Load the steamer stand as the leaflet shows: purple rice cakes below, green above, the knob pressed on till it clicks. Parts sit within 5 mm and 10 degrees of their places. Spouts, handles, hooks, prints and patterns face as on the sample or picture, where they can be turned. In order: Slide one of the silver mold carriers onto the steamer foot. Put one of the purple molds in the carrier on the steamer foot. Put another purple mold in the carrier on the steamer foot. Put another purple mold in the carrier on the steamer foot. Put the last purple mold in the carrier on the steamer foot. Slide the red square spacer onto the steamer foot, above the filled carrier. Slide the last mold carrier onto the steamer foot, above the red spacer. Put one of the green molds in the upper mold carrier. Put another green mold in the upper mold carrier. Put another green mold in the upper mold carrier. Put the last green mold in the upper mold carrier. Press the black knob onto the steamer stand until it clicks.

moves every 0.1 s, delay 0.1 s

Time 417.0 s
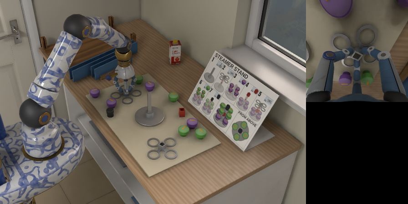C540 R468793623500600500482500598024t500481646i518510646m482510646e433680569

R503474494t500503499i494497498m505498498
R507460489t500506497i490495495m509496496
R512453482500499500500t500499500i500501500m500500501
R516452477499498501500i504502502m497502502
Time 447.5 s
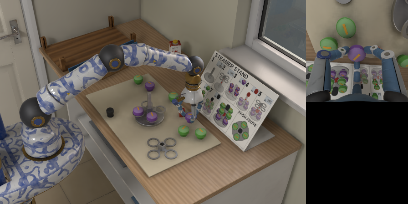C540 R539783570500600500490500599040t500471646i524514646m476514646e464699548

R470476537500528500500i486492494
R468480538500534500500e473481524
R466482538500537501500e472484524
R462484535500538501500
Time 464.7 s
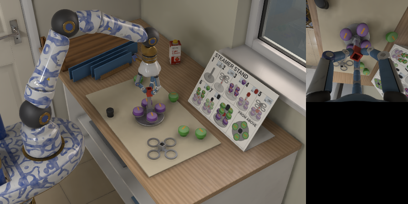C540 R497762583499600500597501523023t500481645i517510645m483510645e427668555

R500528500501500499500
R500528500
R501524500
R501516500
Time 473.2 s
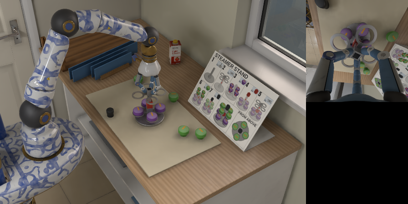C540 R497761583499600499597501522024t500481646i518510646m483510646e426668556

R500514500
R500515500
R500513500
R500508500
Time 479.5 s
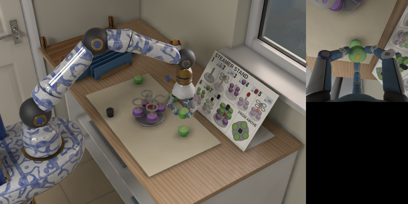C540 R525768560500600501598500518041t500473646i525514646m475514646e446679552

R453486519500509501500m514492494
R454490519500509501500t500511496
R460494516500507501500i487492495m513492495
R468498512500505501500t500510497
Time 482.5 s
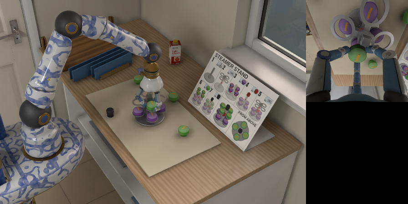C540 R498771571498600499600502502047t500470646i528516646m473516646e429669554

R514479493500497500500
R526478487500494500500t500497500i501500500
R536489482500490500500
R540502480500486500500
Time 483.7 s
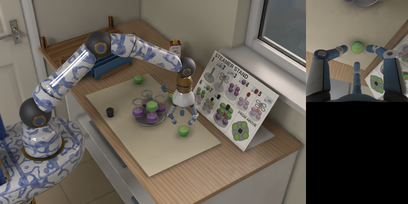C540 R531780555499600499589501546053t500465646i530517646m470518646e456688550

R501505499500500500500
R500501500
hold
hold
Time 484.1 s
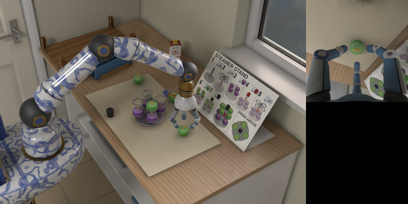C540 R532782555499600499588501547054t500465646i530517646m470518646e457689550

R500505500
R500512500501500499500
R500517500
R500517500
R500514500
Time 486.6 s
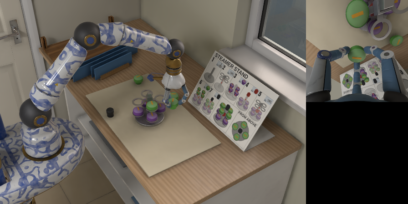C540 R519765571500600500551500586040t500472646i524514646m475514646e445677550

R474492533500475500500
R480497526500482501500
R487502517500490501500
R493505508
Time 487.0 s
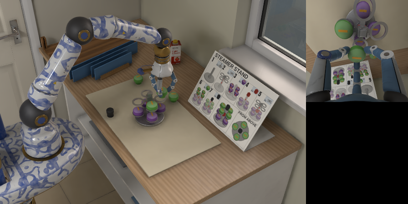C540 R509762584499600500520500598040t500472646i524514646m475514646e439674552

R497504503
hold
hold
hold
R501503500501500499500
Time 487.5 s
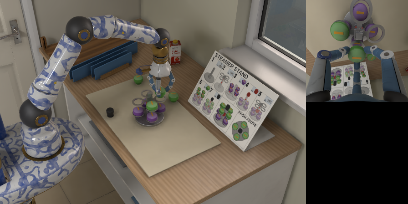C540 R507764585499600500519500598040t500472646i524514646m475514646e438674553

R501506500501500498500
R500509500501499498500
R499511500
R500512500500500499500
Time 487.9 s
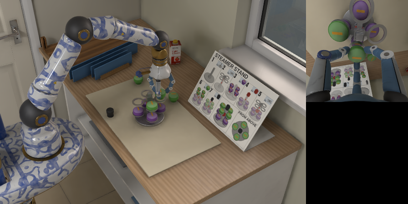C540 R508767586501600501518498598040t500472646i524514646m475514646e438674552

R500511499e501502506
R500508500
R500505500
hold
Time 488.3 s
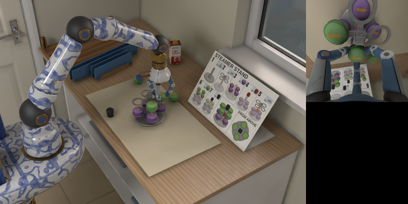C540 R508771585502600501519499598040t500472646i524514646m475514646e439674554

hold
hold
R500501500t500505498i493495497m507496497
Rt500501500i499500500m501500500
Rt500499500i501500500m499500500
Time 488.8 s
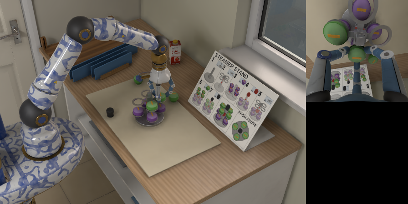C540 R508771585502600501519499598040t500472646i524514646m475514646e439674554

Rt500498500i501501500m499501500
Rt500498500i502501500m499501500
R500499500t500497500i502501500m498501500
R500493500t500497500i503502500m497501500
R501485502i503502500m498501500
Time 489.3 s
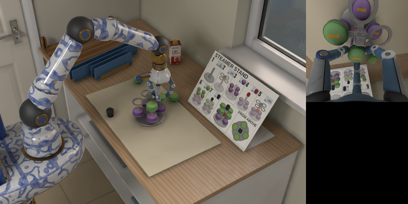C540 R508771585502600501519499598046t500469646i526515646m472516646e439674554

R505479509t500498500i503502500m499501500
R511478518500501500500
R518488529500502501500
R522500537500502501500
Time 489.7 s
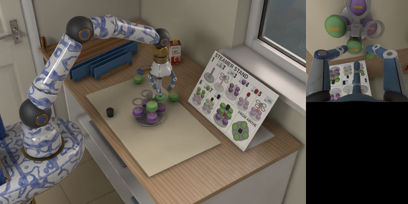C540 R511763590502600501520499598052t500466646i530517646m470517646e441677557

R523511539500503501500m499501500
R522517537500503501500
R520526532500503501500
R516532525500502500500
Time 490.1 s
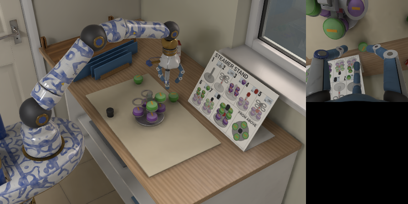C540 R519766604500600500523500597053t500466646i530518646m470517646e449690564

R509532516
R505528508
R502520503
R501512501
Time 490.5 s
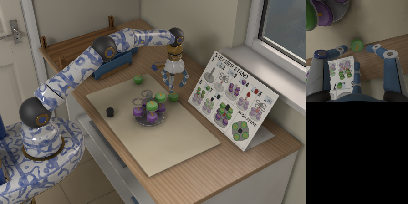C540 R524780612499600500525500597053t500466646i530518646m469517646e456704570

R500505500
R500502500500501500500
hold
R500500500500500500500
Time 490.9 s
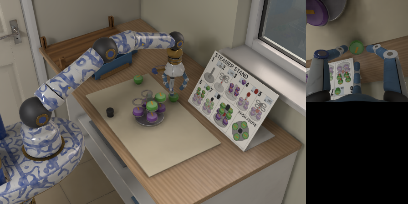C540 R524783612499600500526500597053t500466646i530518646m469517646e456704570

R500500499
R501505499
R501510499500501500500
R501515499
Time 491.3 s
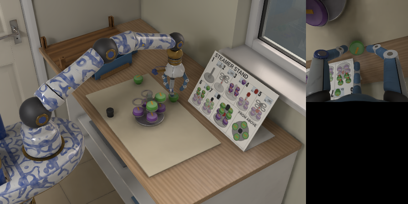C540 R524784612499600500526500597053t500466646i530518646m469517646e456704570

R500517499
R500515499
R500509500
R500503500
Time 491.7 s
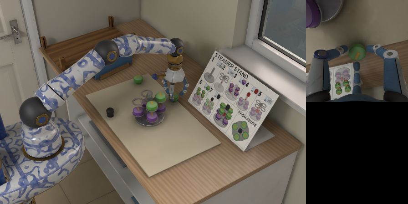C540 R524791611499600500526500596053t500466646i530518646m469517646e457707570

R500501500
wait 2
R500500500t500501500i498499500m502499500
R500501501t500504500i496497500m504498500
hold
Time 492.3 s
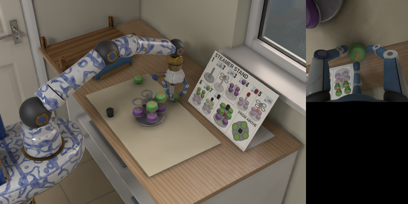C540 R524791611499600500526500596053t500466646i530517646m470517646e457707571

Rt500504500i496498500m504498500
Rt500501500i499500500m501499500
R500498499t500504499i494496498m506497498
R499491499t500509497i488492495m511493495
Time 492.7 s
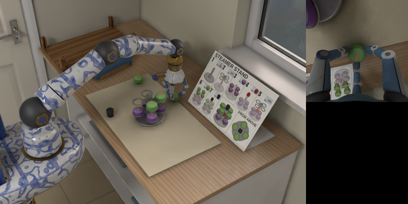C540 R524791612499600500526500596044t500470646i526516647m474515646e457707571

R497482497500501500500t500512496i484490493m515491494
R492469493500504500500
R486461488500510500500i486491494m513493495
R479456483500520500500
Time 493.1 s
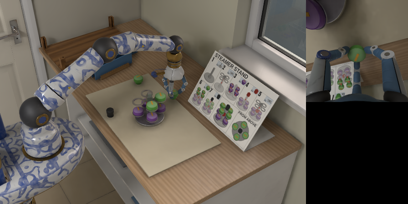C540 R523784610500600500529500596040t500471646i524514646m476513645e455702569

R474458480500529501500
R471461477500535501500
R470464475499537501500e465463489
R468467474499538501500e463466488
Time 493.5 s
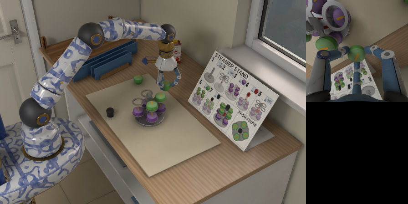C540 R513767603500600501561499579040t500471646i524514646m476513645e444684564

R466470473500538501500e463468485
R464474471500538501500
R463480469499536501500
R463494470499531501500
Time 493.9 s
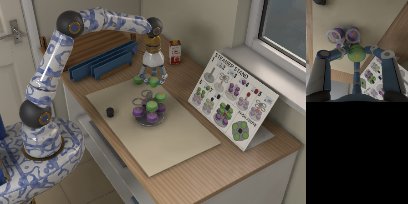C540 R499755592500600501593500536040t500471646i524514646m476513645e428670558

R466509473499525501500
R477521481499515501500
R489526491
R496522497
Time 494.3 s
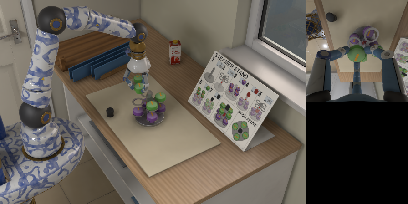C540 R486757581500600500600500501040t500471646i524514646m476513645e417663549

R498514499
R500506499
hold
hold
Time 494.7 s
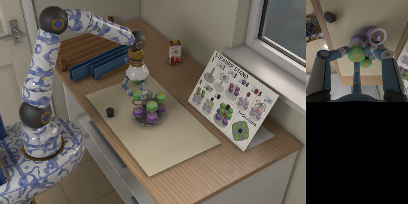C540 R485764580499600500600501501040t500471646i524514646m476513645e418663551

Rt500512496i487490494
R500500500
R500503501501499499500
R499506501502499499500
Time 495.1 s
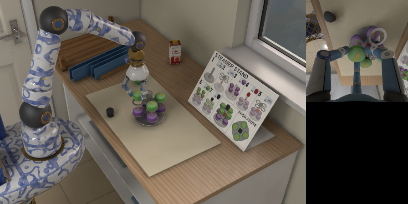C540 R485764580500600500600500501040t500471646i524513646m476514645e418663551

R499508500
R500510500
R501511500
R500511500
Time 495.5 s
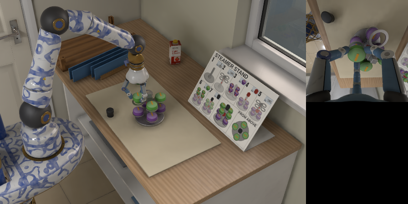C540 R485768580500600501600500502040t500471646i524513646m476514645e419664552

R500508500
R500505500
hold
hold
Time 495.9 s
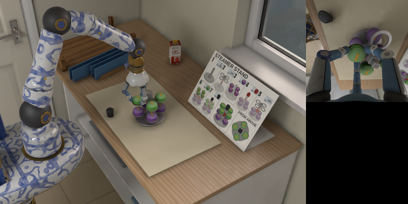C540 R485771580500600501600500502040t500471646i524513646m476514645e420665553

hold
R500500500t500506498i493495498m506496498
Rt500501500i499500500m501500500
Rt500499500i501500500m499500500
R500500500t500498500i501501500m499501500
Rt500498500i501501500m498501500
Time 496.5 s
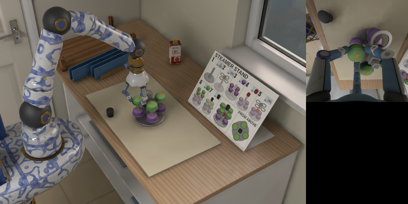C540 R485771580500600501600500502044t500469646i526515646m475514646e420665553

R500499500t500497500i502501500m498501500
R500491500t500498500
R500482502i503501500m498501500
R499471510500499500500t500499500i502501500m497502500
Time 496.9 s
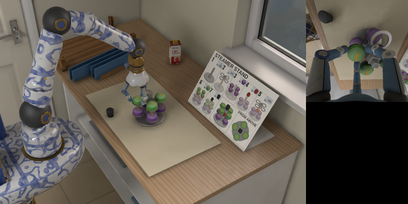C540 R485768580500600501600500502048t500466646i528516646m473515646e419664551

R499467521499498500500i502501500
R499481536499497501500i501501500m498501501
R498501548499496502500
R499514555498496502500
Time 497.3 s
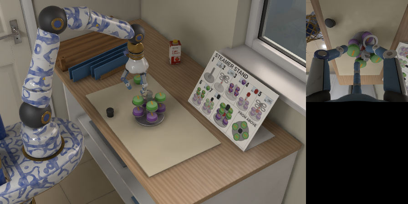C540 R484759591500600501600500505053t500466646i530517646m470517646e419666556

R499517555498496501500t500499500
R498519553499496501500
R498519554499495502500
R498520553499495502500
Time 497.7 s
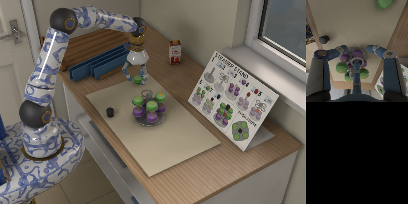C540 R484766613497600497599503511053t500465646i530517646m470517647e425677571

R498520553500495501500
R498520551500496501500
R498521548500496501500
R499521540500497501500
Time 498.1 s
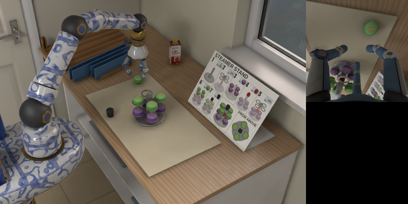C540 R483773632495600495598506516054t500465646i530517646m470517647e429688581

R499518531500498501500
R500514519
R501510510
R501505504
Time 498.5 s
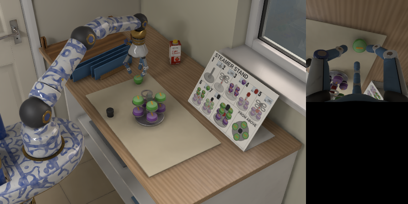C540 R482781646494600494598507519054t500465646i530517646m470517647e434703589

hold
hold
hold
hold
R500505498500501500500
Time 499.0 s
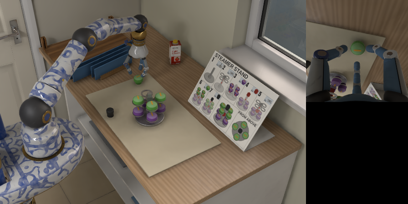C540 R483782647494600495598507519054t500465646i530517646m470517647e434705590

R501511497500503500500
R501517498
R501518499
R500515500
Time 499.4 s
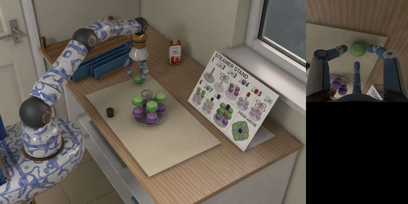C540 R483786646494600495598507517054t500465646i530517646m470517647e434705590

R500509500
R500504500
hold
hold
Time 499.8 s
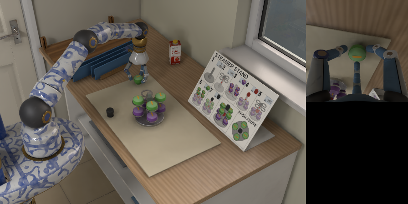C540 R483791646494600495598507517054t500465646i530517646m470517647e435707590

hold
R500500500t500504500i496498500m505497500
hold
Rt500504500i496498500m505497500
R500500500t500504500i497498500
